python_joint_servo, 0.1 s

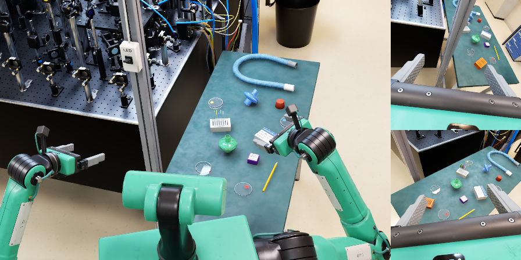R joints 28 44 13 139 -121 92 1, 514 -328 337, 85 29 -45, 43 -87 26, 110. L joints 36 39 -5 129 -111 81 13, 558 215 316, 65 -62 -44, -64 -76 13, 110. Torso joints 531. Base. Camera -533 16 1332, 74 -8 -67, -16 -99 -5
right.servo_j([0.484, 0.773, 0.226, 2.424, -2.106, 1.609, 0.026])
right.gripper.move(0.110)
left.servo_j([0.626, 0.681, -0.085, 2.259, -1.946, 1.416, 0.223])
left.gripper.move(0.110)
torso.move(0.531)
base.move(0.000, 0.000, 0.000)

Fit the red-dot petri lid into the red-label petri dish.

right.servo_j([0.483, 0.773, 0.227, 2.424, -2.106, 1.608, 0.025])
left.servo_j([0.627, 0.680, -0.086, 2.258, -1.947, 1.416, 0.223])
base.move(-0.020, -0.055, 0.064)
